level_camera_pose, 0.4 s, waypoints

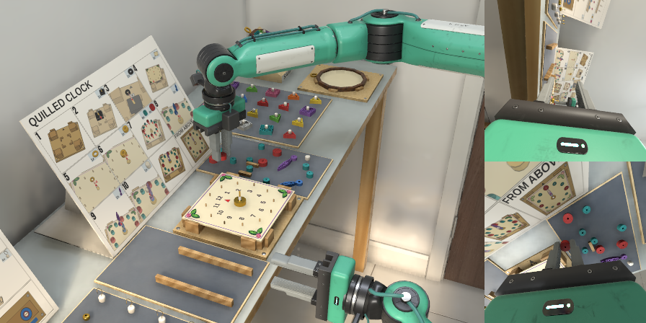R -64 713 1115, -1 100 -1, 72 1 69, 19. L 44 709 735, -91 -1 41, 0 -100 -1, 44. Base. Camera 768, -1 55 83, 100 3 0
R484678529499600499572501569019 L511677434409499541500400499044 B500500500

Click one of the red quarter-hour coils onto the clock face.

R481669513500600500561500579000
